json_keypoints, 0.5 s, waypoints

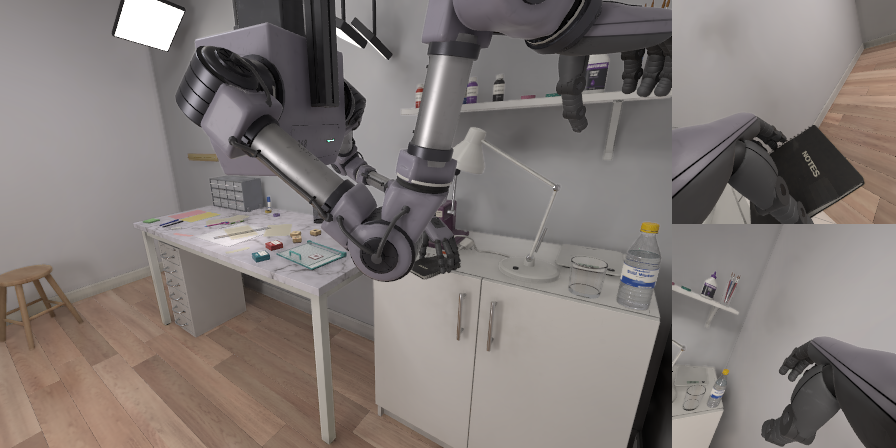R 550 -95 1284, 26 50 -83, 73 46 50, 62, tips 15 8 124, 24 85 125, 5 85 125, -14 85 122, -36 86 109. L 278 315 865, 2 -3 -100, -75 66 -4, 96, tips 15 10 124, 26 -103 125, 5 -102 126, -16 -102 122, -38 -93 108. Base. Camera 440 -626 1270, -44 85 -28, 89 45 -5
{"right": {"points": [518.7, -154.3, 1383.3, 519.7, -113.2, 1263.3, 580.0, -75.8, 1304.7], "thumb": [15.2, 8.0, 124.4], "index": [24.0, 85.2, 125.1], "middle": [5.0, 85.2, 125.0], "ring": [-14.2, 85.4, 121.9], "little": [-36.2, 86.0, 109.3]}, "left": {"points": [275.6, 318.6, 984.8, 234.8, 353.2, 862.7, 322.0, 276.7, 867.1], "thumb": [15.1, 10.2, 123.6], "index": [25.6, -102.7, 125.4], "middle": [5.0, -101.7, 125.8], "ring": [-15.7, -101.7, 122.4], "little": [-37.7, -92.9, 107.6]}, "base": [0.0, 0.0, 0.000]}

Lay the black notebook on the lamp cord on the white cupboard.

{"right": {"points": [518.9, -153.9, 1383.4, 519.9, -112.7, 1263.4, 580.2, -75.4, 1304.8], "thumb": [15.5, 8.4, 124.4], "index": [24.1, 84.8, 125.1], "middle": [5.0, 84.7, 125.1], "little": [-36.5, 86.4, 109.3]}, "left": {"points": [310.6, 378.8, 982.6, 274.1, 407.8, 860.8, 352.5, 342.5, 864.5], "thumb": [15.5, -9.5, 127.7], "index": [26.6, -95.6, 127.4], "middle": [5.0, -92.7, 126.0], "ring": [-16.7, -99.1, 123.1], "little": [-37.7, -94.2, 106.7]}, "base": [-0.1, 0.0, 0.000]}
